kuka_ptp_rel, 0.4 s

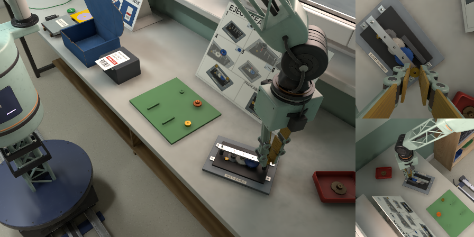R joints -33 59 76 0 44 -124, 823 516 78, 0 0 -100, 38 92 0, 20. Torso joints 159. Camera 1051 0 757, -53 44 -72, 64 77 0

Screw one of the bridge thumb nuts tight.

PTP_REL {A1 0.11, A2 0.06, A3 -0.12, A4 0.33, A5 0.12, A6 34.57}
GRIP(0.4)
